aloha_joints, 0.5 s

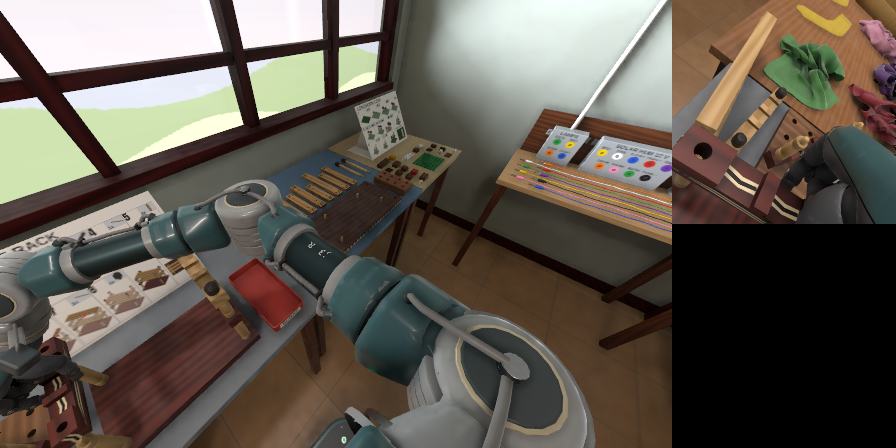R joints 86 0 -92 72 101 -59 -28, 496 238 198, 1 -10 -100, -10 99 -10, 14, tips 15 26 124, 15 66 125, 7 45 63, -10 42 56, -22 41 51. Torso joints 725. Base. Camera 115 -55 670, 53 -48 -70, -67 -74 0
[1.500, -0.006, -1.601, 1.249, 1.760, -1.024, -0.490, 0.15, 0.015, 0.026, 0.124, 0.015, 0.066, 0.125, 0.007, 0.045, 0.063, -0.010, 0.042, 0.056, -0.022, 0.041, 0.051, 0.725, 0.000, 0.000, 0.000]

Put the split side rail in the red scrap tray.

[1.602, 0.256, -1.508, 1.486, 1.845, -1.153, -0.494, 0.00, 0.016, 0.040, 0.120, 0.017, 0.052, 0.121, 0.007, 0.045, 0.063, -0.010, 0.042, 0.056, -0.021, 0.041, 0.051, 0.728, 0.000, 0.000, 0.000]
